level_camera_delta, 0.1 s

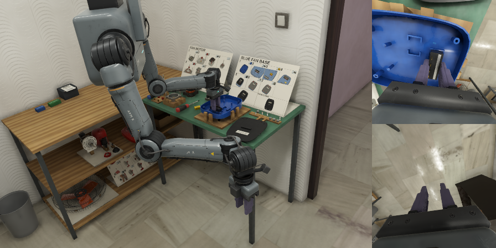R 113 810 772, 0 100 0, 58 0 -82, 32. L 83 856 1618, 0 100 0, -72 0 -69, 27. Base. Camera 933, -6 51 86, 99 11 0

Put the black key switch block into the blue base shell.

R500500500 L500505500500500500473
